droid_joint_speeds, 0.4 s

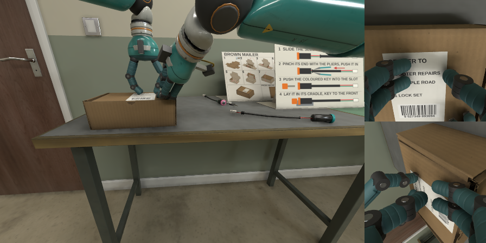R joints 92 49 -63 122 -154 71 85, 568 22 910, 75 41 -52, -57 -1 -82, 4, tips 0 -6 141, 12 15 147, -12 15 147. L joints 117 39 -75 60 -87 93 -43, 633 78 896, 2 0 -100, 0 -100 0, 36, tips 0 29 146, 12 -24 146, -12 -25 147. Torso joints 380. Base. Head -4 20. Camera 187 -7 943, 94 -6 -34, -7 -100 0

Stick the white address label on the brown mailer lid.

[0.00, 0.00, 0.00, 0.00, 0.00, 0.00, 0.00, 0.68, 0.000, -0.052, 0.009, 0.000, 0.031, -0.006, 0.000, 0.031, 0.001, 0.05, 0.00, 0.01, -0.02, 0.02, 0.05, -0.01, 0.72, 0.000, -0.006, 0.000, 0.000, -0.003, 0.001, 0.000, 0.000, 0.000, 0.000, 0.000, 0.000, 0.000, 0.00, 0.00]
